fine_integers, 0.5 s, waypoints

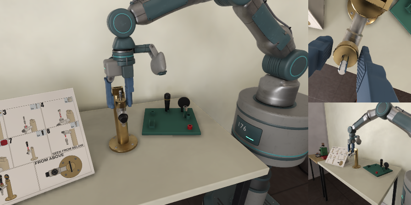R 708 -42 228, 1 1 -100, -100 -4 -1, 45. Base. Camera 823 519 497, -32 -84 -43, -93 36 -2
70767,-4153,22781,-22569,21622,-6,4488,0,0,0

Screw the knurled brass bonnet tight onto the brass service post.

71964,-5730,22777,-30620,6680,-75,4188,1,-10,0
